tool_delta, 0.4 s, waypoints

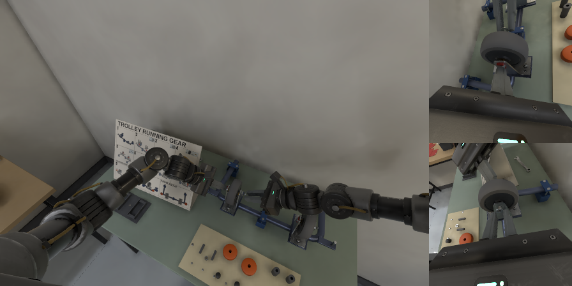R 130 665 356, -73 58 36, 44 0 90, 14. L 34 679 402, 77 64 3, -39 50 -77, 0. Base. Camera 816, 0 73 69, 100 0 0

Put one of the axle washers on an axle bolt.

R490501517499500500498 L502500502500500500500
